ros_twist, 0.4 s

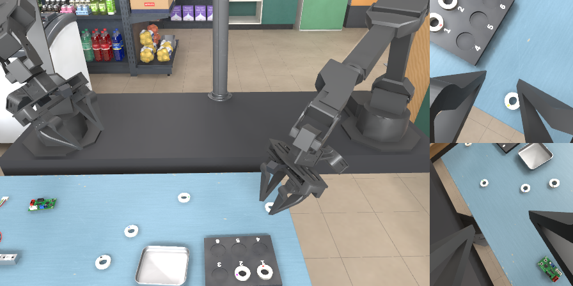R 342 -277 162, 15 54 -83, 94 -35 -6, 66. L 419 73 49, 13 -39 -91, -95 -31 -1, 38. Camera 872 -45 488, -84 2 -55, 2 100 0

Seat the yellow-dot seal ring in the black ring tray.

right_twist: {linear: {x: 0.000, y: 0.001, z: 0.000}, angular: {x: 0.00, y: 0.00, z: 0.00}}
right_gripper: {position: 0.066}
left_twist: {linear: {x: -0.082, y: 0.035, z: -0.064}, angular: {x: 0.03, y: 0.03, z: -0.12}}
left_gripper: {position: 0.038}
